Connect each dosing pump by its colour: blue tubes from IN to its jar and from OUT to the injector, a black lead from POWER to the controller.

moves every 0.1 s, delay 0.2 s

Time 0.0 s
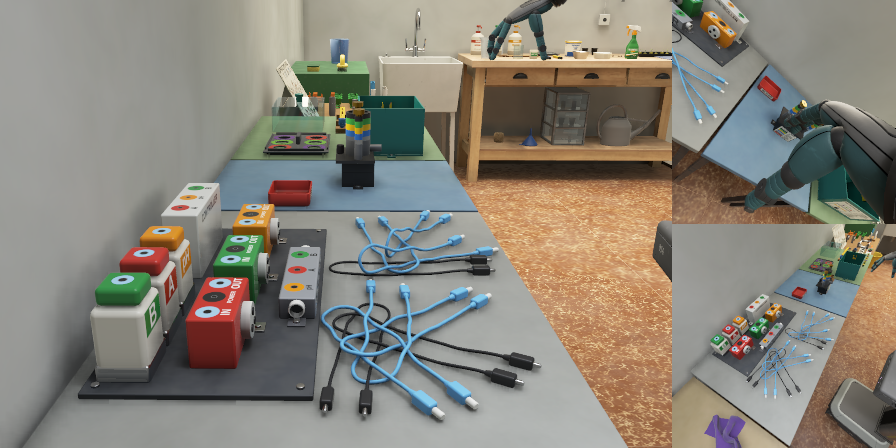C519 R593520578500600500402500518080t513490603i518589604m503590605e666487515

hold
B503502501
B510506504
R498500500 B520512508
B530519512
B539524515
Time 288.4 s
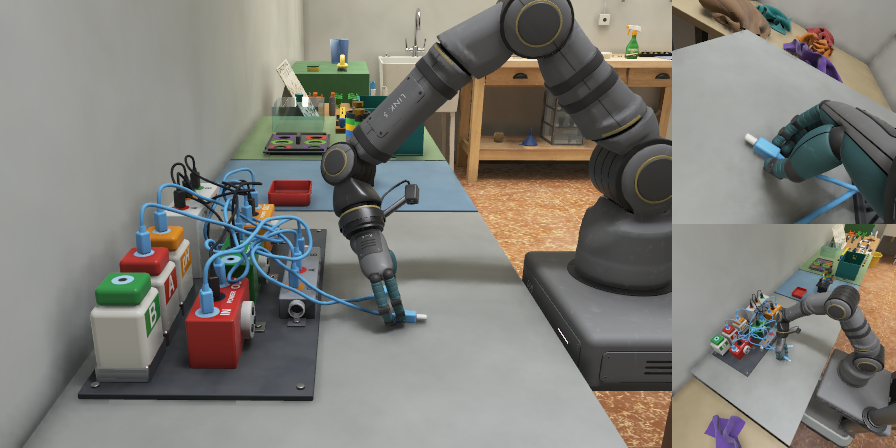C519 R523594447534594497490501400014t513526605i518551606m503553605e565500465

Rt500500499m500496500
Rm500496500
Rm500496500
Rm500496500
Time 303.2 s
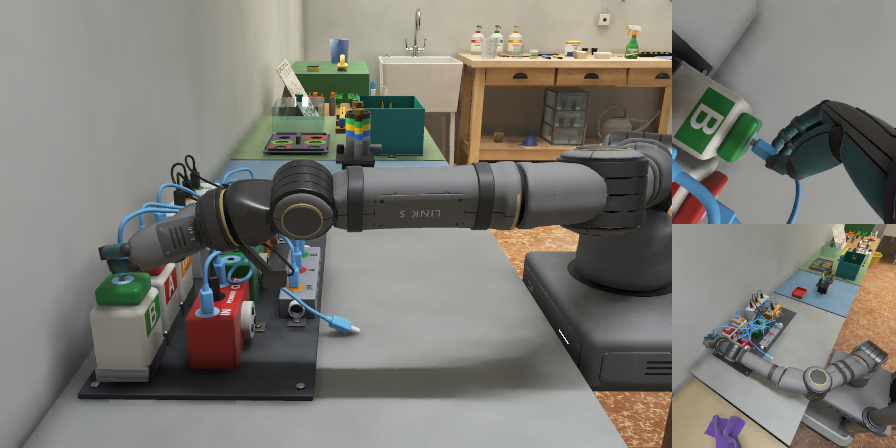C519 R445560413431534565431500427007t512529605i517551606m503546606e571541412

R502520505m501494498
R503522504m501494498
R502521502
R500521500
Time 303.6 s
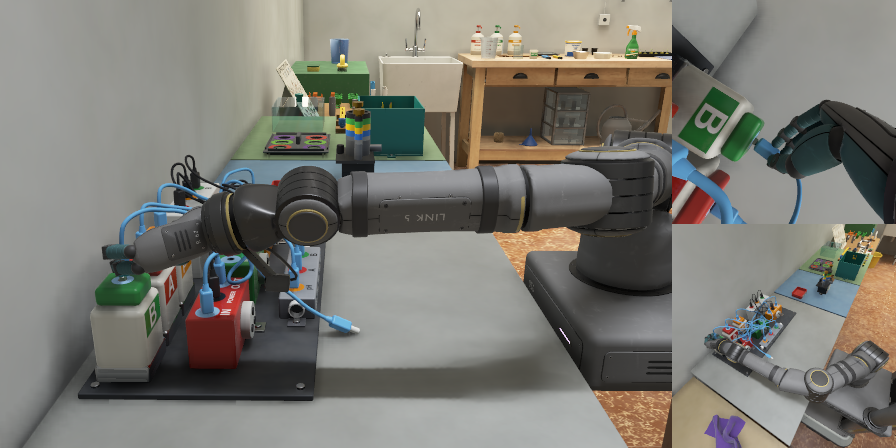C519 R446561413430532564432498427005t512532604i518551606m501548607e573542411

R497520502t502506498i500492498
R494515503t501506498m503490496
R495504504t501503499i500494498m503490496
R495496503
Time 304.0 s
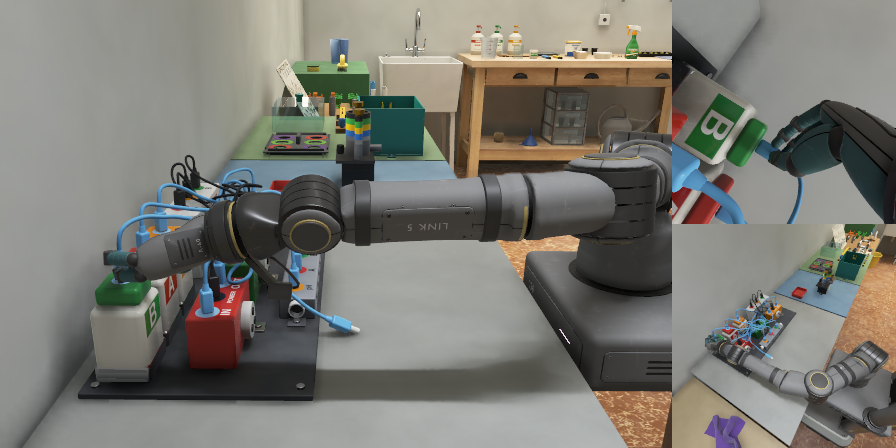C519 R446562412430532564432498427003t513534603i518551606m500550608e573543411

R495493503
R496493503
R497494503
hold
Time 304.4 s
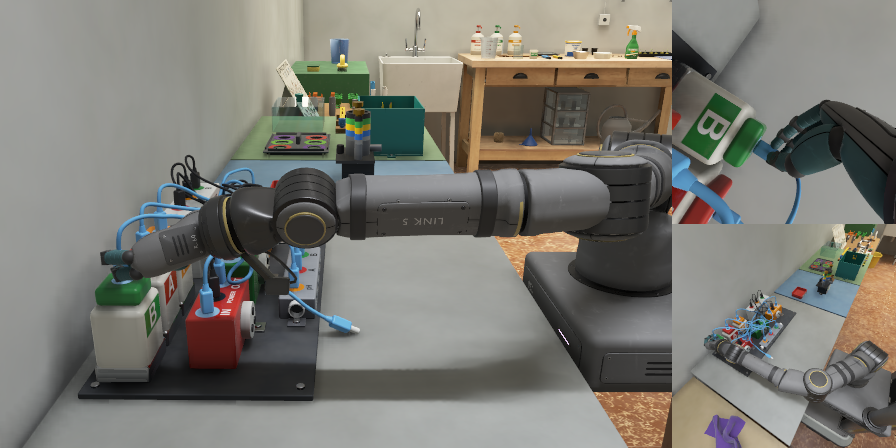C519 R445561412432534565431500427003t515532604i518548605m502547607e572542412

hold
hold
hold
Rt497504498i499498499m501497498
Rt497499499i500502500m500503499
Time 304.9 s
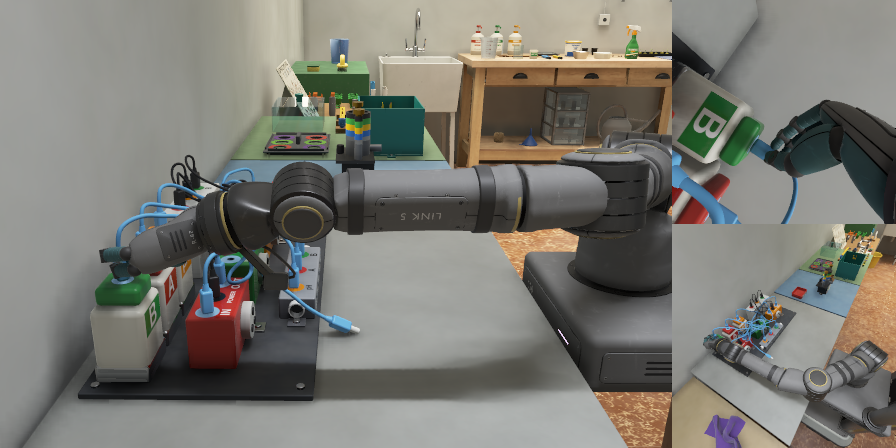C519 R445561412432535565431501427002t516531604i518548605m503545606e571542412

Rt497493500i500507500m500509499
Rt497491501i500509501m500511500
Rt497491501i500509501m501510500
Rt499495500i500507501m501505500
Rt499498500i500502500
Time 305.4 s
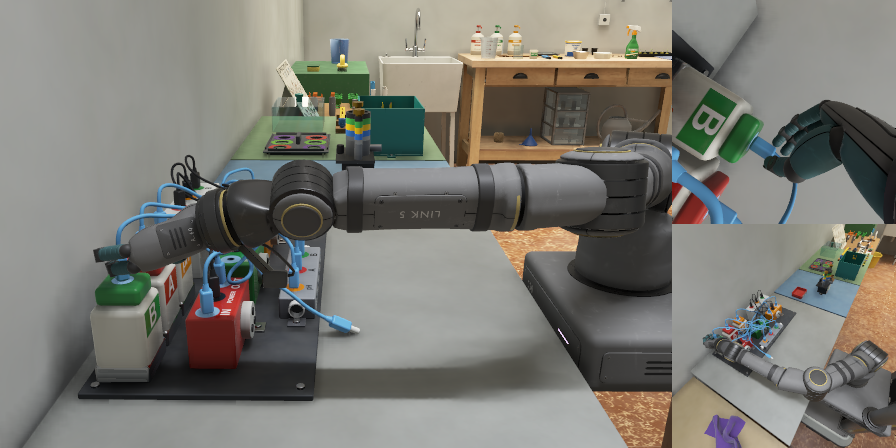C519 R444560413432535565431500428019t513524605i518556605m503555605e571542412

Ri500499500
hold
R500499501
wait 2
R504497497t500497500i500504500m500503500
R508493493
R515489486i500503500
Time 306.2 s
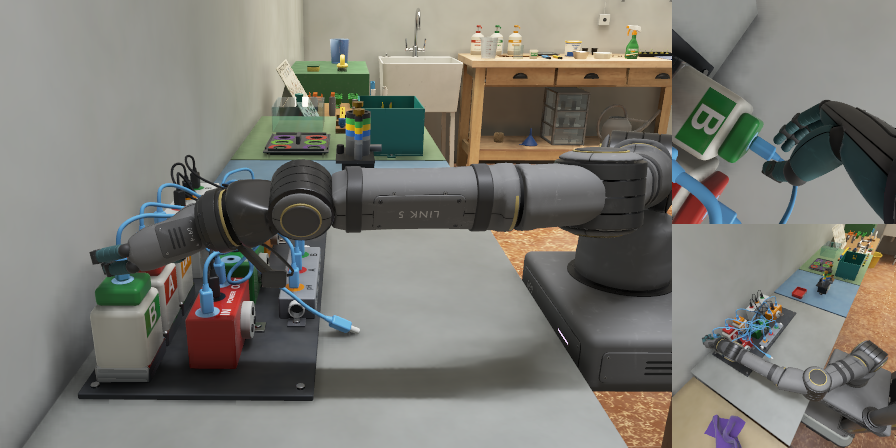C519 R444560413432535565431500428022t512521605i518557605m504557605e571542412

R521484482499500500500
R526481484495498499500
R529481489490496498500e530459495
R529485496486494498500
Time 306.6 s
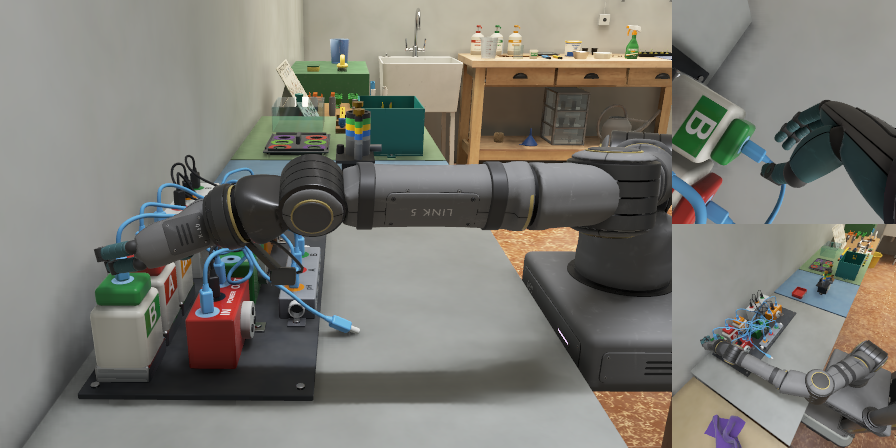C519 R449557408432535564431500427028t512519605i518560605m504560605e577540409

R529491502484494497500
R537498508482496494500
R549503515481500489500
R560509521483503483500
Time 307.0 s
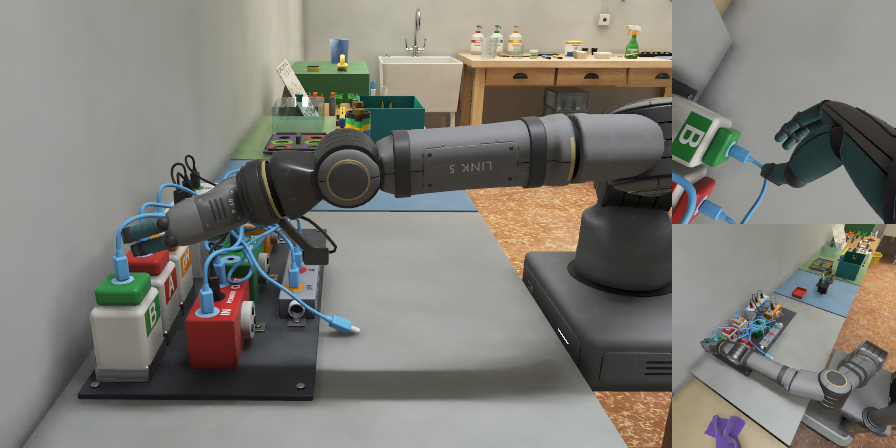C519 R458553407429545555435491424028t512519605i518560605m504560605e585520412

R567516527488504476500
R568522531496502471500e540477511
R567526533503499467500e533484508
R563530533510495465500e521488508
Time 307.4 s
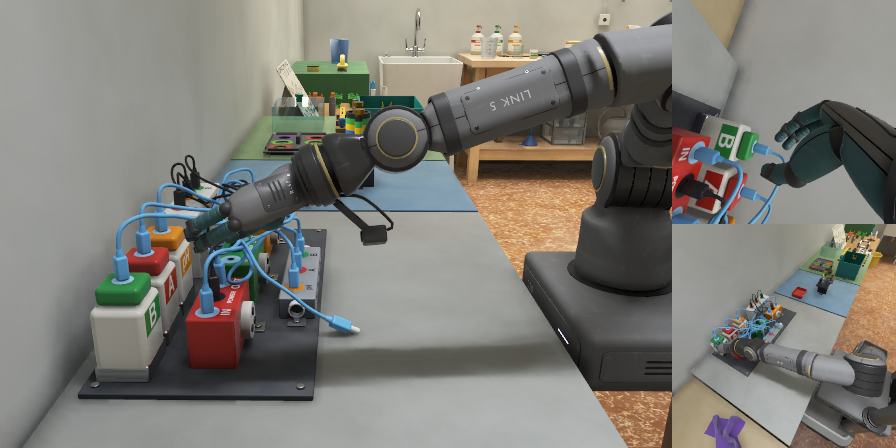C519 R476556412440565547432490427029t512519605i518560605m504560605e597505419

R557532531514490464500
R548534529515486463500
R539534526514484463500
R529533523509482463500
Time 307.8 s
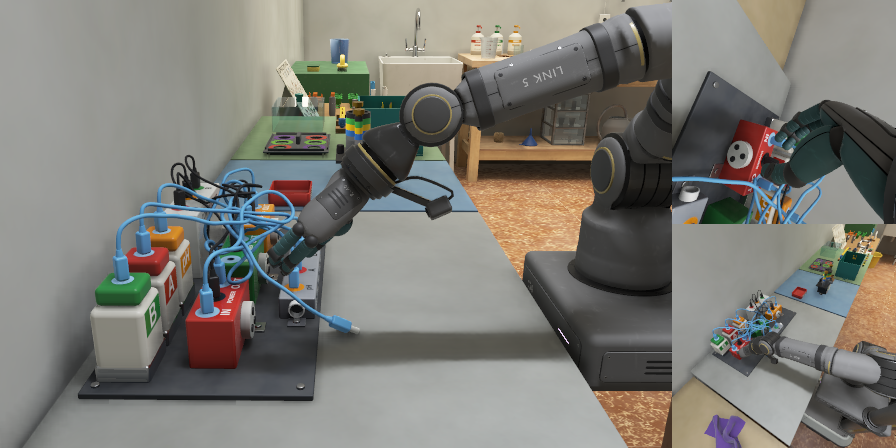C519 R496566421462577551440521423029t512519605i518560605m504560605e602501423

R521532521504482464500
R512530519498482471500
R505527517494483479500
R501518512493487488500
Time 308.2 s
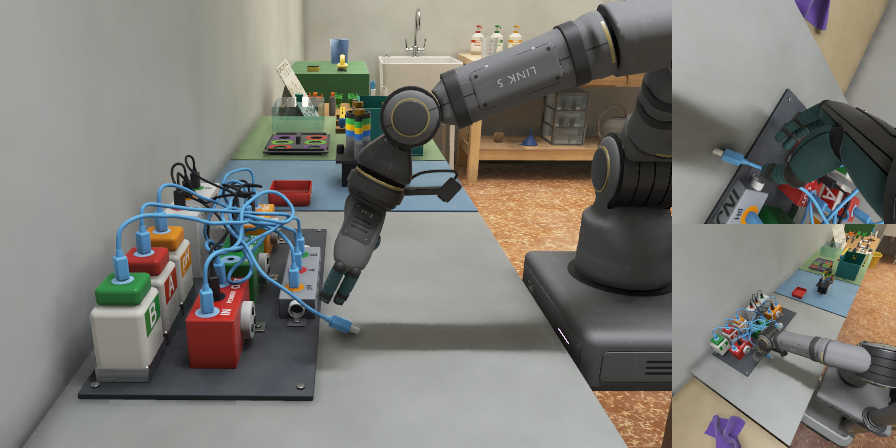C519 R506577428483583554468547418029t512519605i518560605m504560605e592501425

R499510507
hold
hold
hold
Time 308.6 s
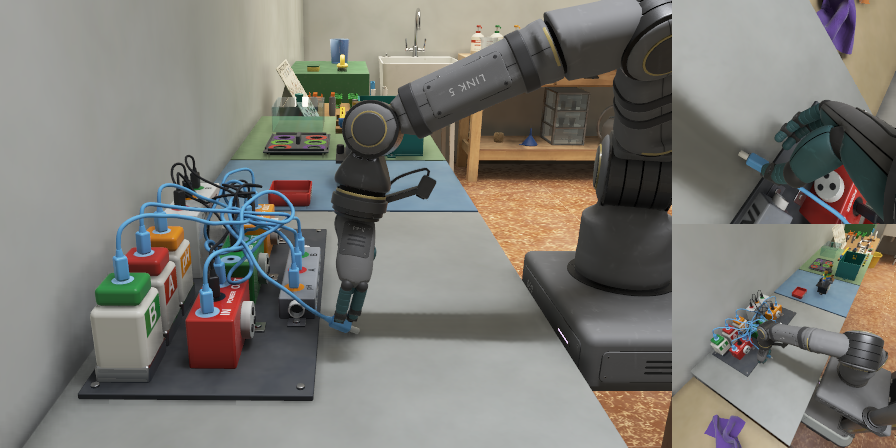C519 R506583431488588547486545412029t512519605i518560605m504560605e585501428

hold
R495507506500499500500
R491514510500498500500
R488518513
R489518512500498500500
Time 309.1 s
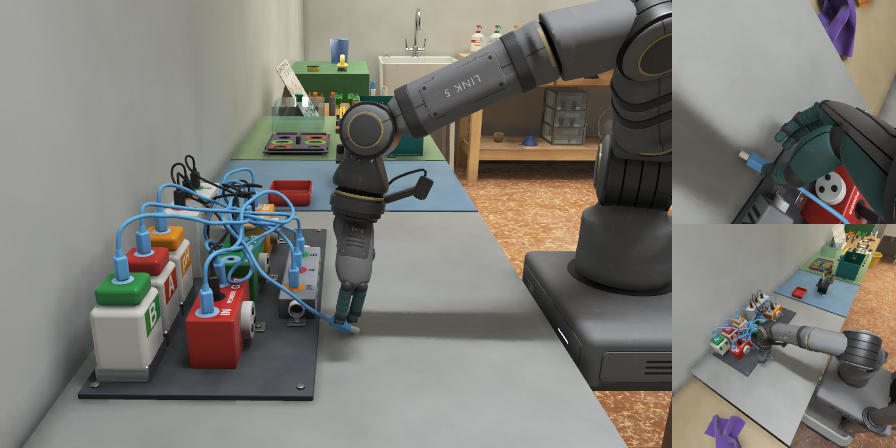C519 R506584432488588546487545411029t512519605i518560605m504560605e583502428

R491515510
R493511507
hold
R498503503
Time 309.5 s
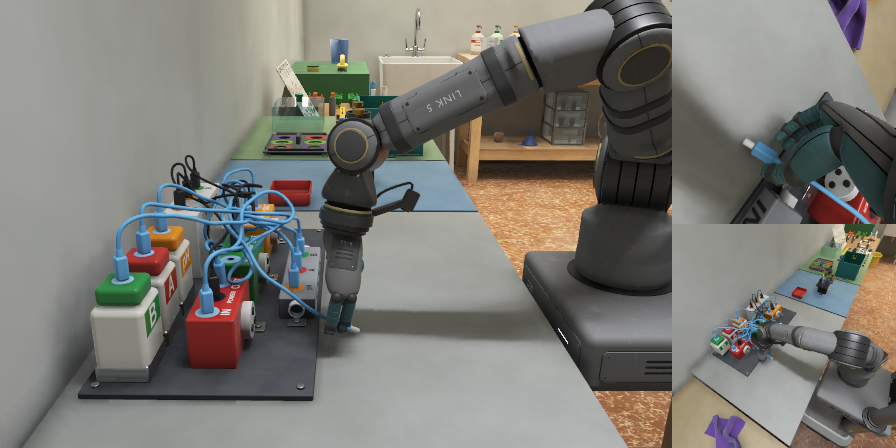C519 R503590435487588546489545411029t512519605i518560605m504560605e579505428

R499501502
hold
hold
hold
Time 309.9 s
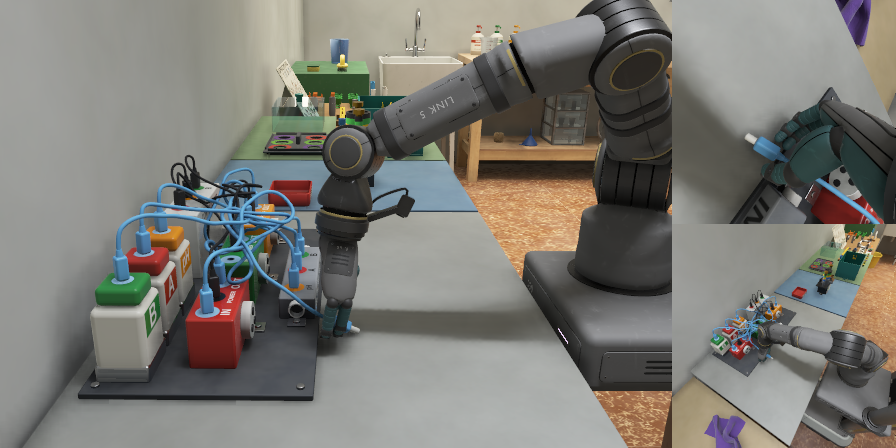C519 R502591436487588546489545411029t512519605i518560605m504560605e578505428

Rt500506500i500495500m500496500
hold
Rt500506500i500495500m500496500
Rt500505500i500494500m500495500
Rt500504500i500495500
Rt500504500i500494500m500495500
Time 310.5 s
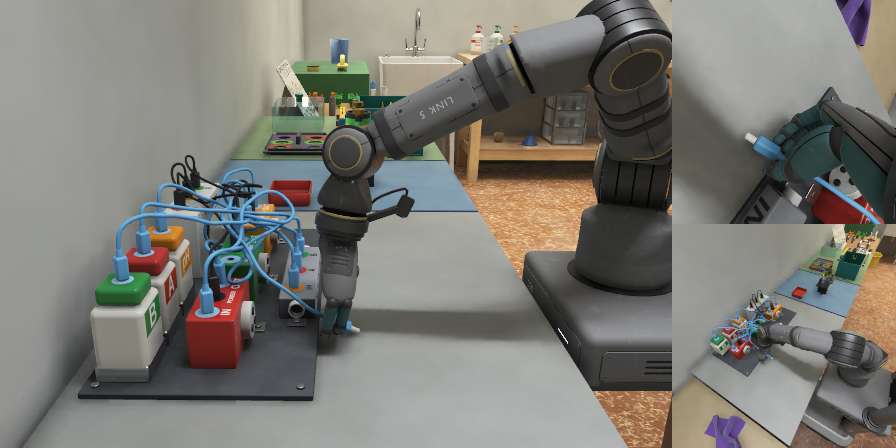C519 R502591436487588546489545411018t512524605i518555605m504556605e578505428

Rt500505500i500494500m500495500
Rt501500500i500499500m500495500
Rt500500499m500495500
Rm500495500
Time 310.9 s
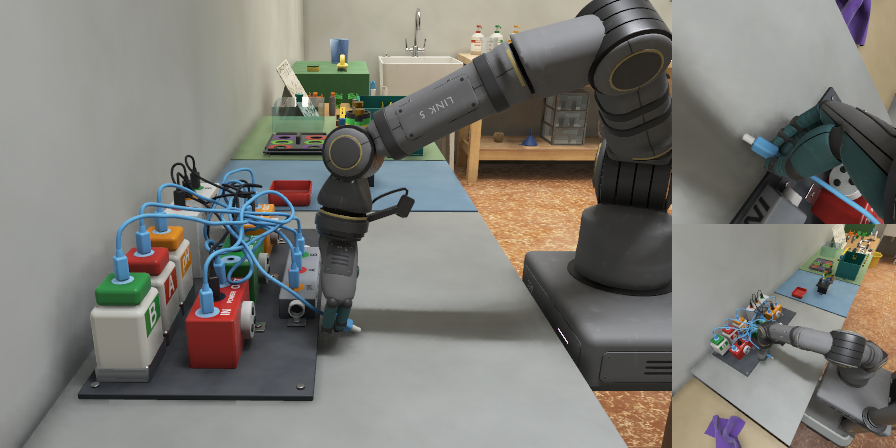C519 R502591436487588546489545411011t512527605i518551606m504550605e578505428

Rm500495500
Ri500498499m500499500
Rt501506499i500495498m500500499
Rt501510498i499492498m500499498
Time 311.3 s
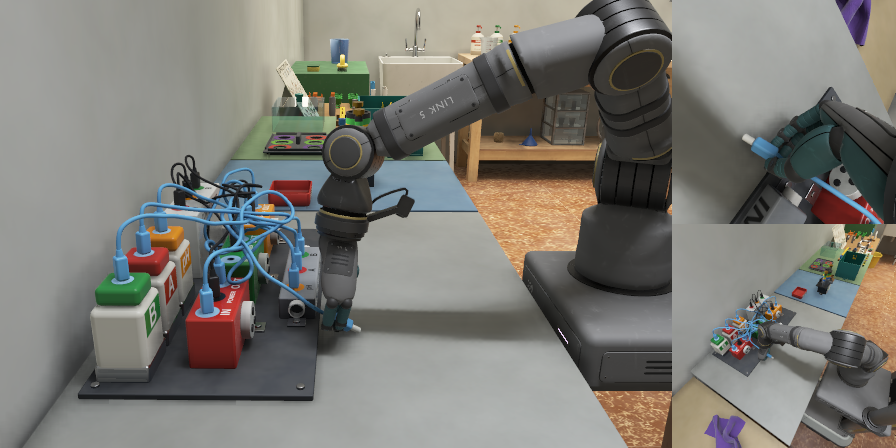C519 R502591436487588546489545411010t512525604i518551606m504545606e578505428

R502495500t501511497m500498498
R505487499i499493498
R509474499499501501500t501510497m500497499
R512460499498501502500
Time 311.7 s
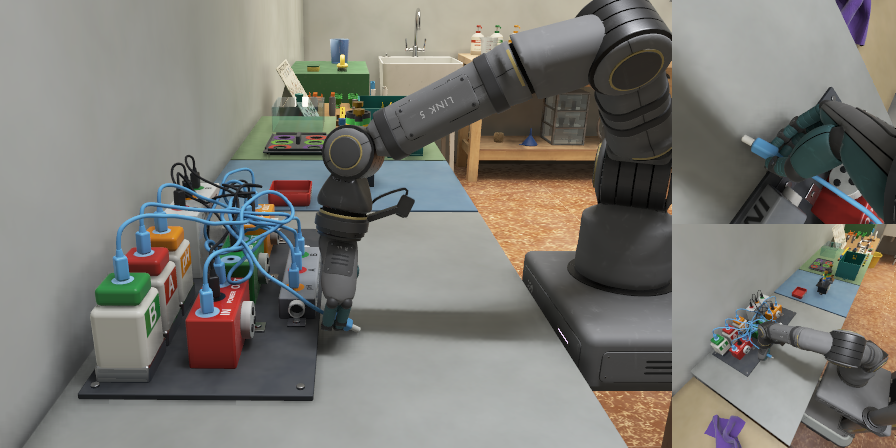C519 R502590436487588546489545411008t512527604i517549606m504546605e579504428

R512458500497501502500
R509470501
hold
R501494501
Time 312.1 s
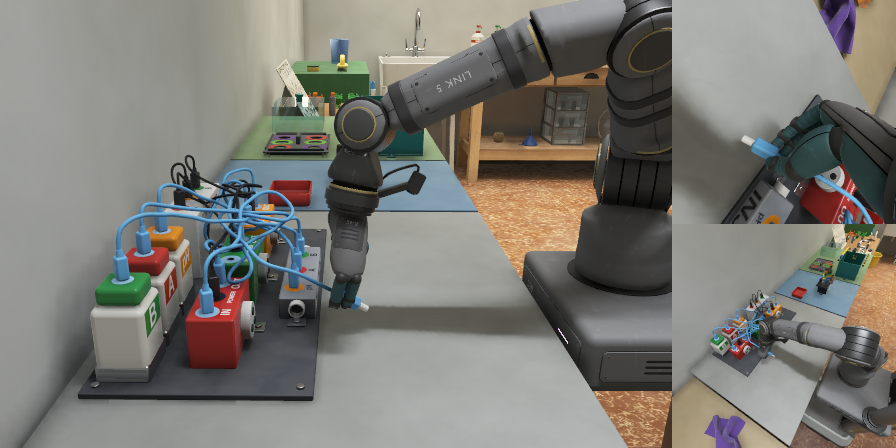C519 R505580435486589544487543410008t512527604i517549606m504546605e586498432

hold
hold
hold
R502486503489505505500t502514496i500490496m500496498
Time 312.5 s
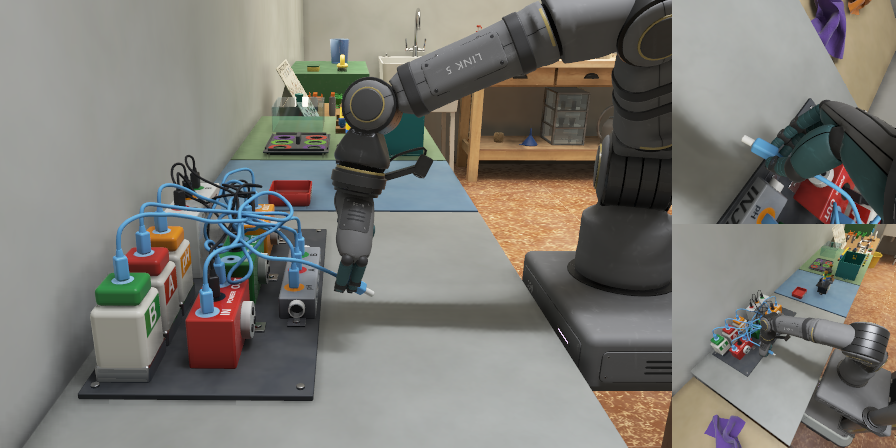C519 R506577435486589544487542410008t512527604i517549606m504546605e586498432

R504473505478509510500t502515495i500489496m500495498
R506465509469512514500
R506465510466513515500
R504469511470512515500
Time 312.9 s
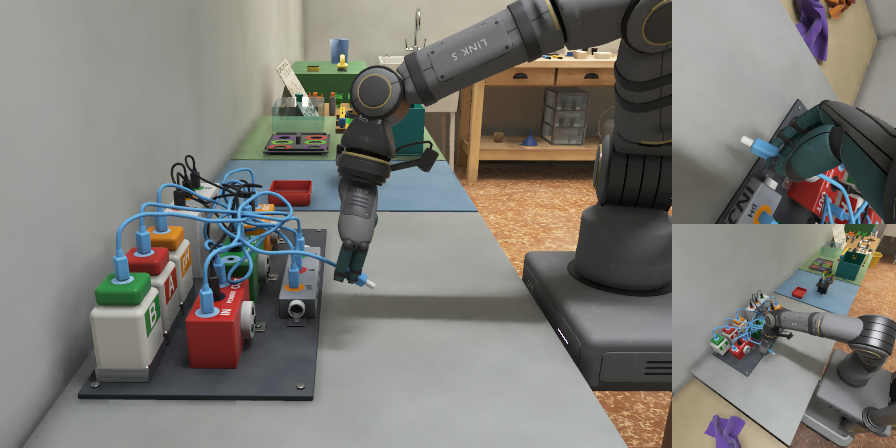C519 R507571435481594529478525406007t512527604i518548605m503546605e591491441

R503472511477511514500
R502471512483510514500e526496603
R500467514488511517500
R496459517494513523500
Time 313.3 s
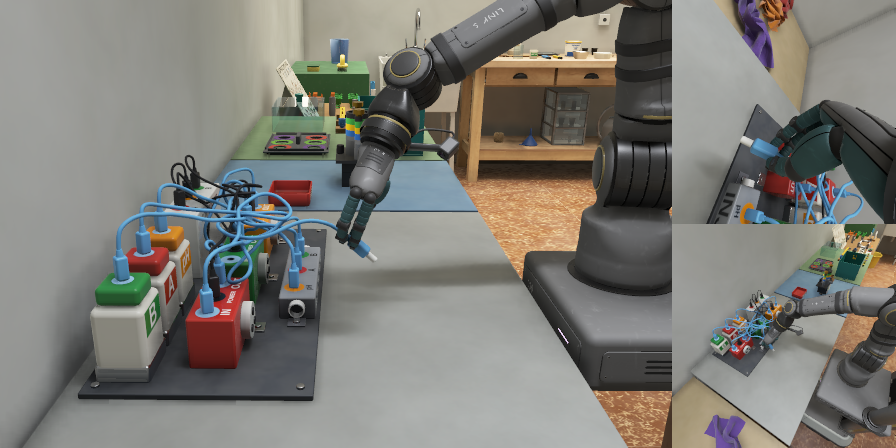C519 R508562438468595506465494407007t512527604i519548605m503546605e599485469

R494453521501516529500
R491455523509517530500
R489462524515517529500
R487471521519516524500
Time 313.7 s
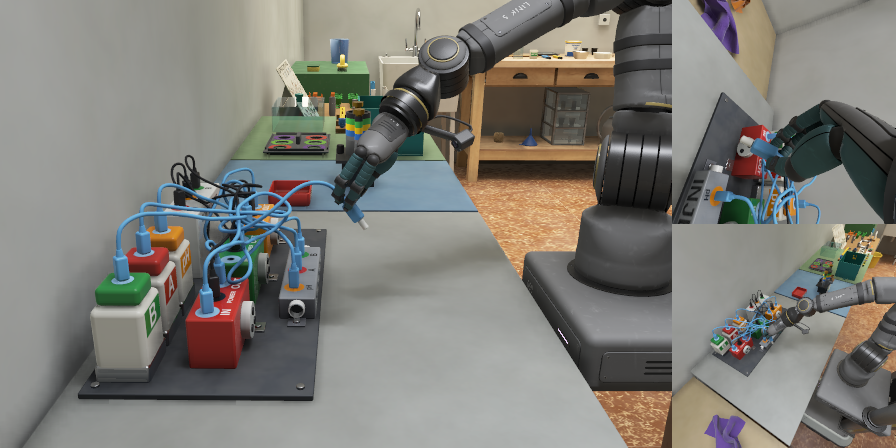C519 R506549444446584510455481413007t512527604i519548605m503546605e611487485

R486480519521515520500
R484487516522515517500e505493453
R481493515522514514500e495495456
R479496514523514511500e486496463
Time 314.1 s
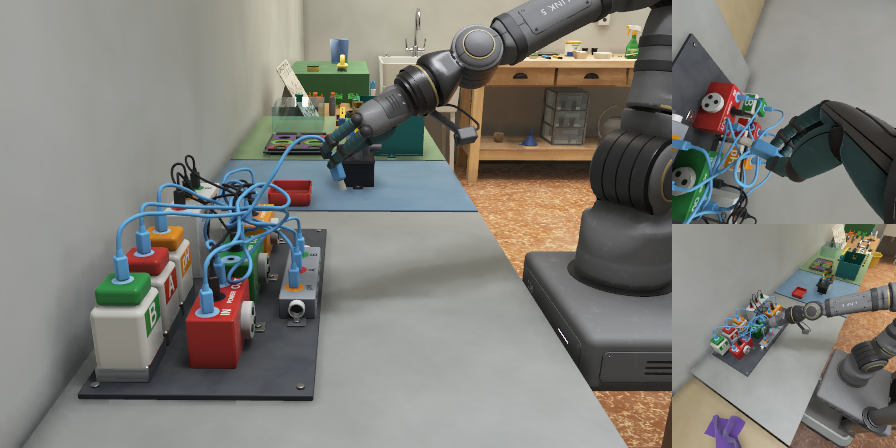C519 R501540451432563536444486418007t511527604i519548605m503546606e618486474

R477499514523514508500
R472500513520514508500
R467501514515512509500
R473501511509508507500
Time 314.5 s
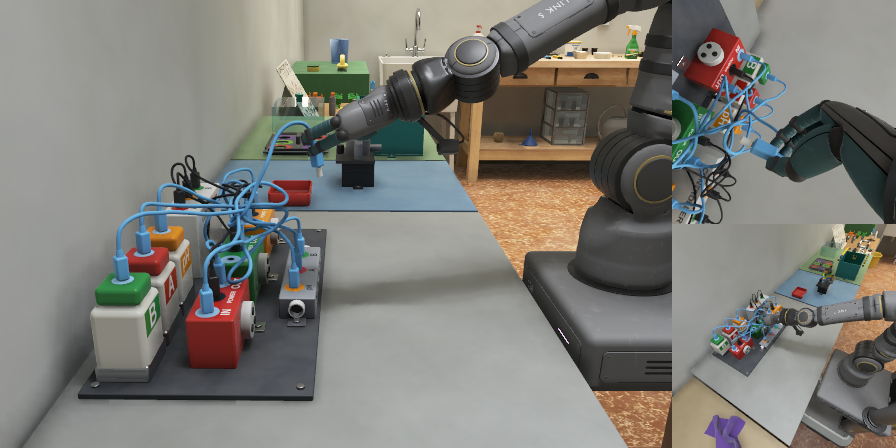C519 R494539456433544559433499425007t511527604i519548605m503546605e612484464

R483500506505504505500
hold
hold
hold
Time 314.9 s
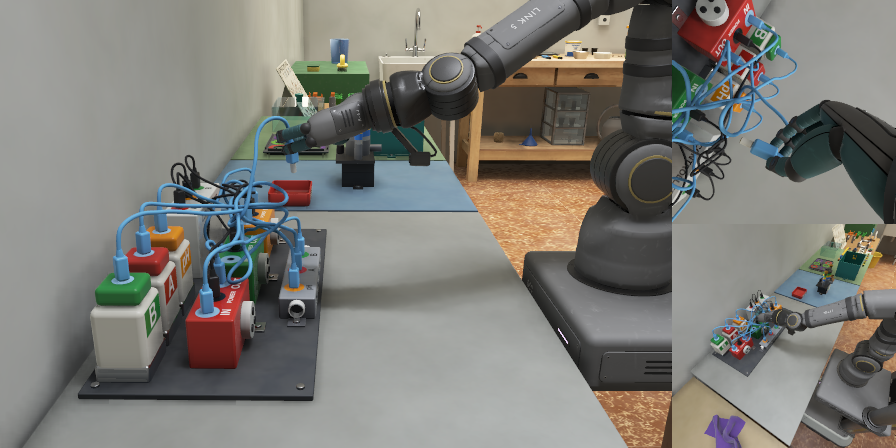C519 R488539459435535567428500430007t511527604i519548605m503546605e604484464

R499500501t503516495
hold
R497500501
R482498499m500494497
R466497498
R451499496
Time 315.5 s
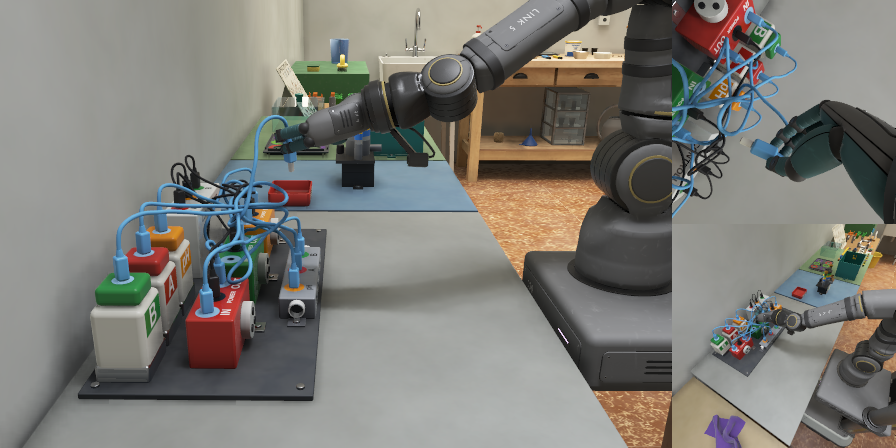C519 R487539458435534567428500430007t511528604i519548605m503546605e603484464

R444504496
R448515496
R456526497
R469536498
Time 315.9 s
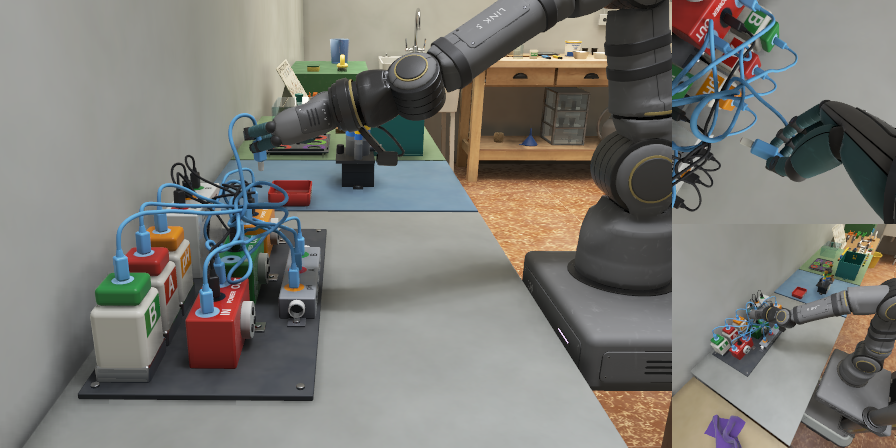C519 R473539457435535567428500430007t511527604i519548605m503546605e588487465

R481542498
R491543499
R497542499
R501537500500500500500
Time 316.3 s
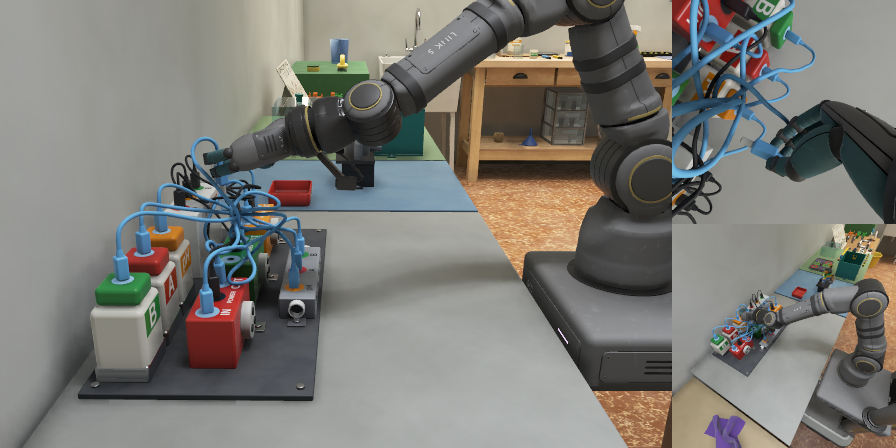C519 R463549456435535568428500430007t511527604i519548605m503546605e576492465

R504531500
R507524500
R508518500
R506512501
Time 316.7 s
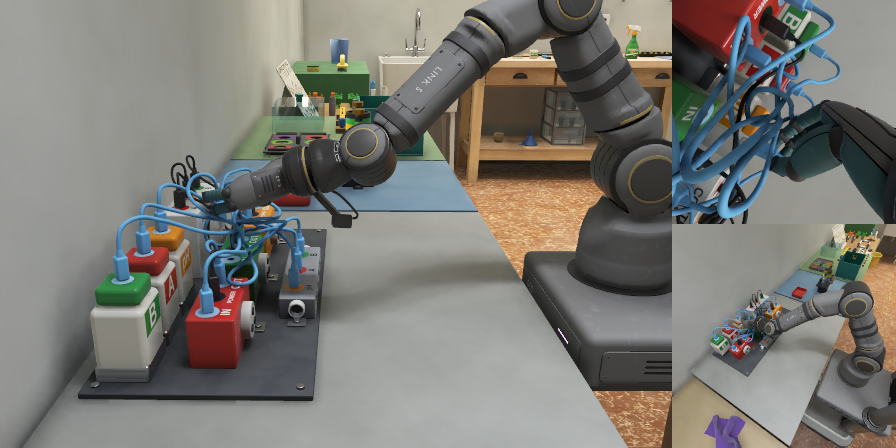C519 R464561456435534568428500431007t511527604i519548605m503546605e571495466

R504506501
hold
hold
hold
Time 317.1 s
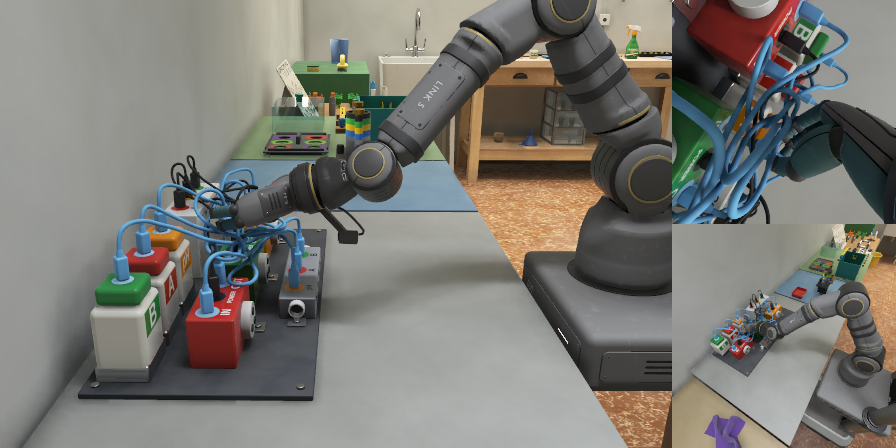C519 R465564456435535567428500430007t511528604i519548605m503546605e570495466

hold
R501506502495500502500
R502512502491500503500
R502513502491500503500
R502511501494500502500
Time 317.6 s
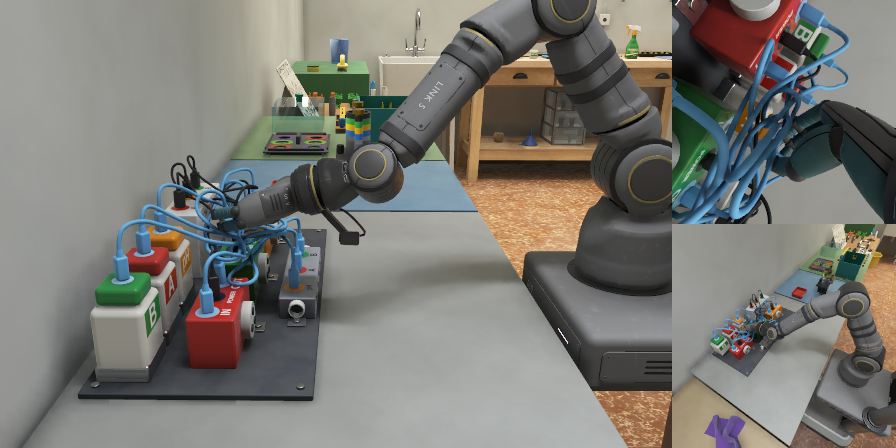C519 R466565456435535567428498431007t511528604i519548605m503546605e570496466

R501510501
R500510501
R500509501
R501506500
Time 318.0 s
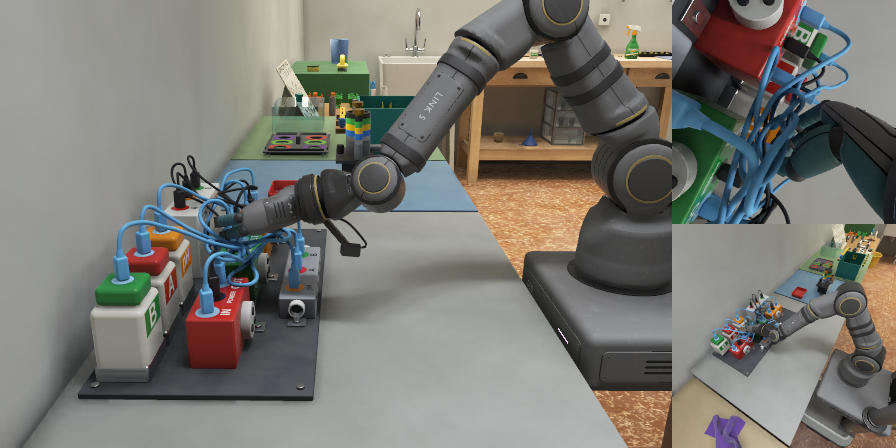C519 R466569456434538564428492431007t511528604i519548605m503546605e568497467

hold
hold
hold
R500502501
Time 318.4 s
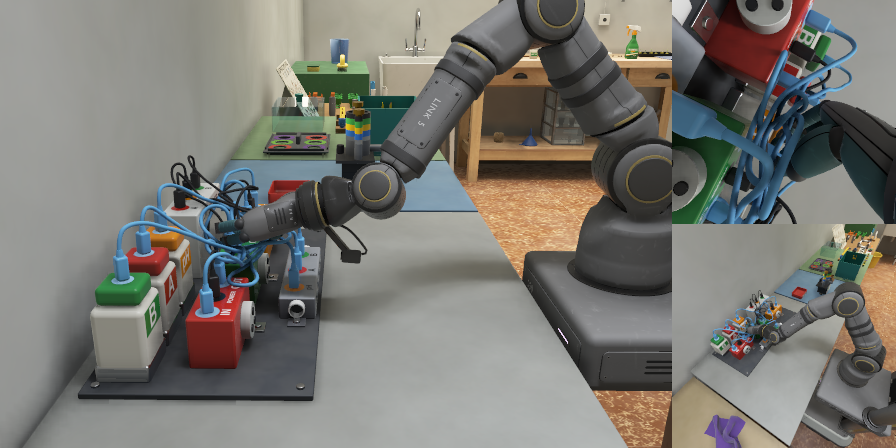C519 R466570456434538564428491431007t511528604i518548605m503546605e568497467

hold
hold
R500505501
R500509502
R501514502
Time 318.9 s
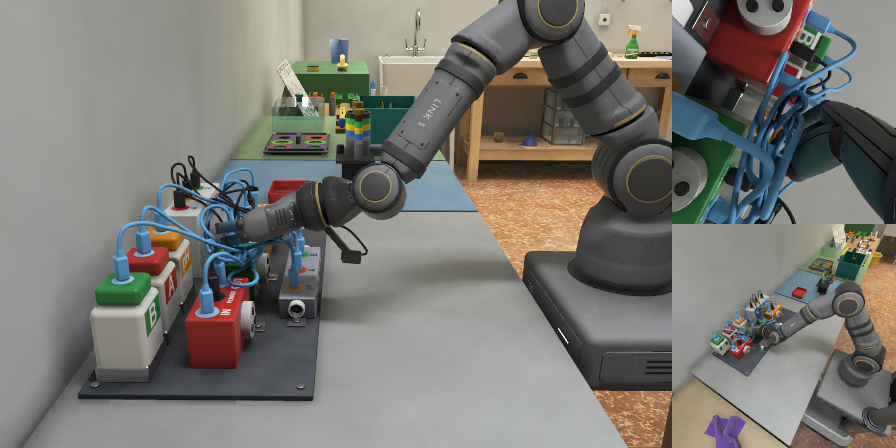C519 R466570456434538564428491431007t511528604i518548605m503546605e567498467

R501518503
R501520504
R502521505
R502520505
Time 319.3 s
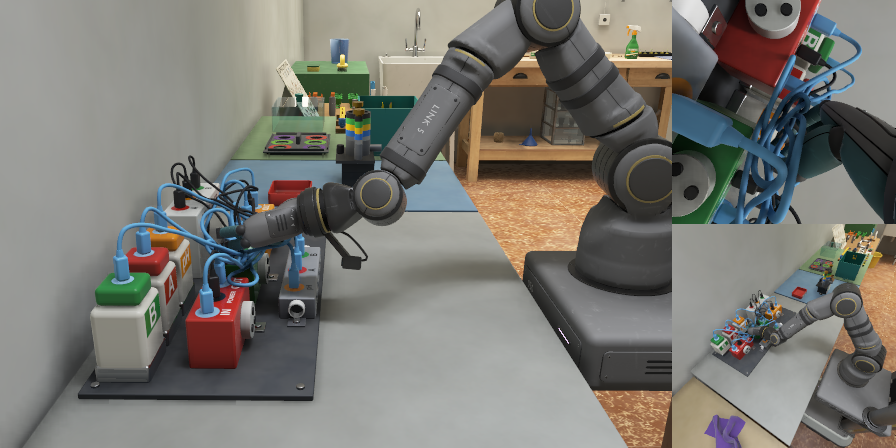C519 R467573456433537564428490431007t509528604i518549605m502546605e566499468

R502514503
R501505502
R499497501
R498494500
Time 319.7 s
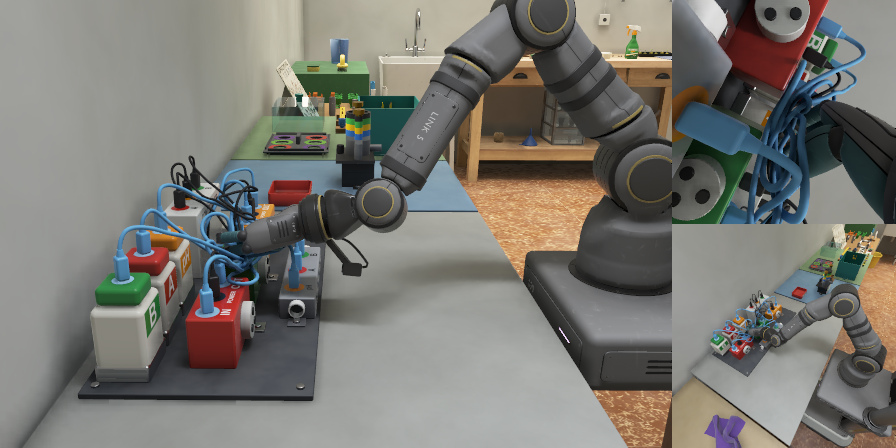C519 R467574456433537564428490431007t507530604i518550606m502548606e565500468

R498493500
hold
hold
hold
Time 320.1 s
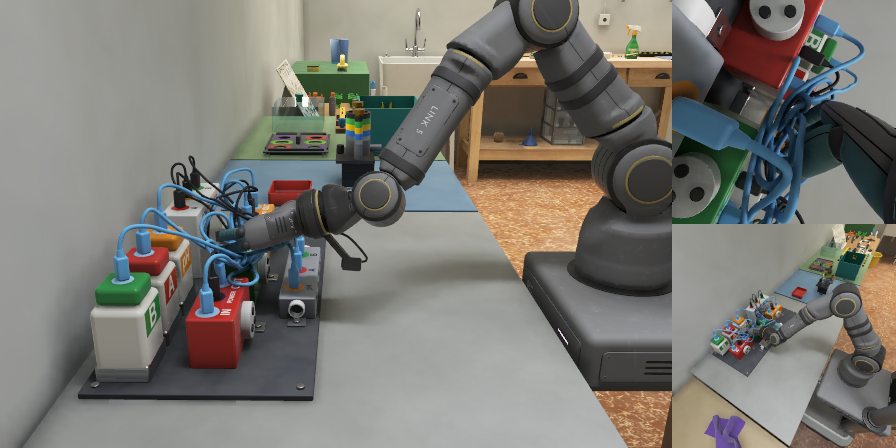C519 R466573456434539564428492431007t511529604i519549606m503547606e566499468

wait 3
Rt502510496i498493497m501498498
Rt501501499i499501499m500505499
Rt500495500i500507500m500510500
Rt500494500i500507500m500510500
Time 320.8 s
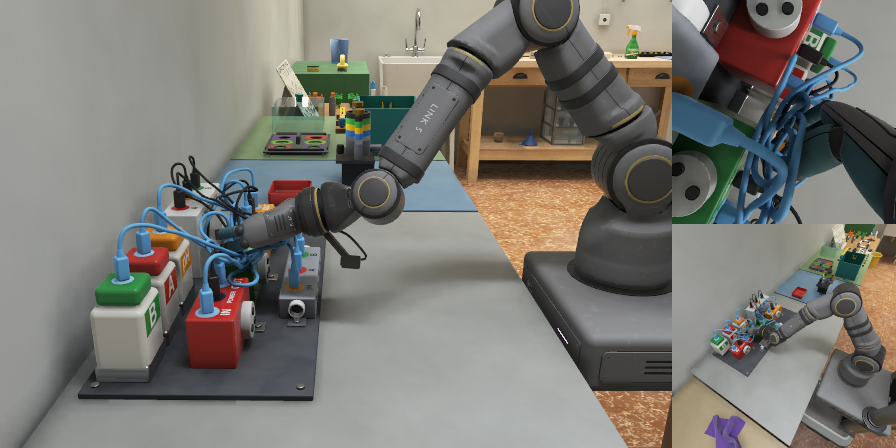C519 R466572456434539564428492431007t512528604i518549605m503547605e566498468

Rt500494500i500507500
Rt500494500i500505500
Ri500504500
Rt501496501
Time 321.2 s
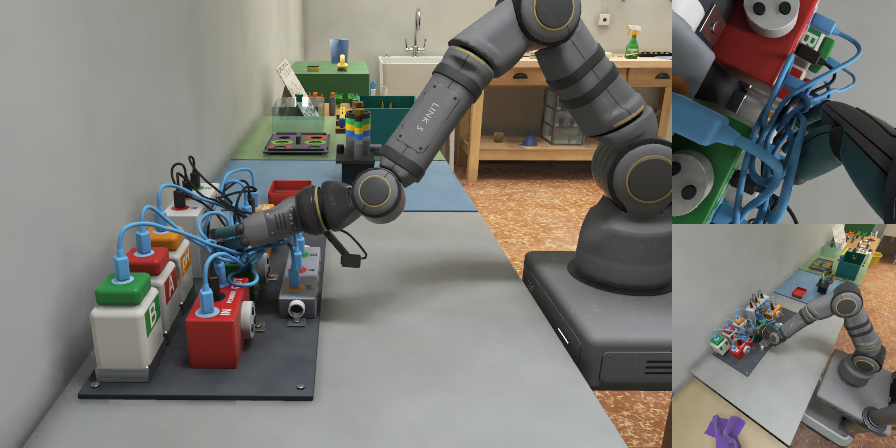C519 R466572456434538564428492431020t512523604i518556605m503557605e567498468

hold
Rt501499500
Rt501507499i500496500m500498500
Rt501513497i500492498m500496499
Rt501514497i500491498m500495499
Rt501510497
